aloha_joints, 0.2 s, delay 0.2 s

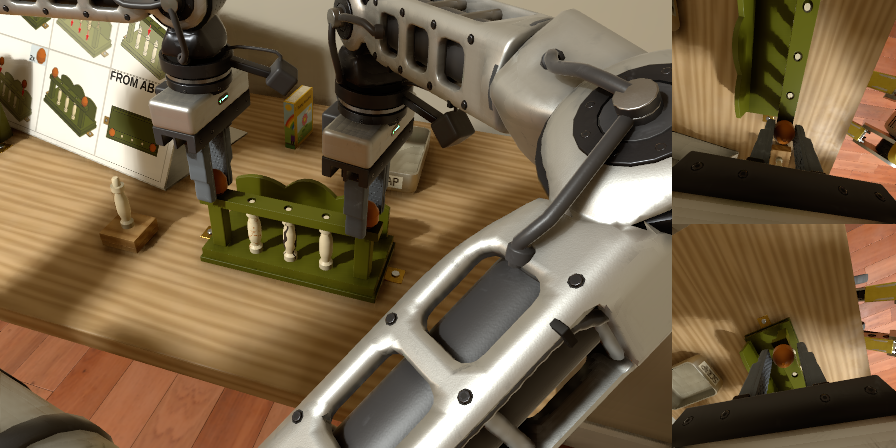R joints 131 27 -118 91 -54 83 141, 449 -120 109, 0 0 -100, -100 -4 0, 37. L joints 120 22 -100 94 -62 90 -13, 414 53 109, 0 0 -100, -99 -14 0, 26. Torso joints 235. Base. Camera 24 -313 471, 68 37 -63, 49 -87 2
[2.096, 0.384, -1.748, 1.638, -1.084, 1.573, -0.218, 0.23, 2.280, 0.467, -2.067, 1.592, -0.947, 1.456, 2.463, 0.33, 0.235, 0.000, 0.000, 0.000]

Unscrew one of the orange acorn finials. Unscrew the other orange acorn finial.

[2.209, 0.353, -1.894, 1.636, -0.982, 1.478, 0.694, 0.00, 2.267, 0.476, -2.047, 1.596, -0.964, 1.465, 2.357, 0.00, 0.235, 0.000, 0.000, 0.000]
